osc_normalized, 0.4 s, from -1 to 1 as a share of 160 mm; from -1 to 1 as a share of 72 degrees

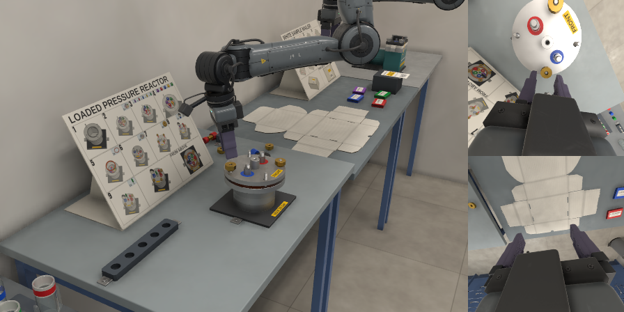R 200 -270 1099, 0 0 -100, 0 -100 0, 94. L 207 457 988, -13 -10 -99, -65 76 1, 37. Base. Camera -324 1457 1510, 41 -80 -43, -89 -46 1

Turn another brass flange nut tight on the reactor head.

[0.000, 0.000, 0.000, 0.000, 0.000, 0.000, -1.00, 0.002, -0.002, 0.034, 0.000, 0.000, 0.000, 0.20, 0.000, 0.000, 0.000]
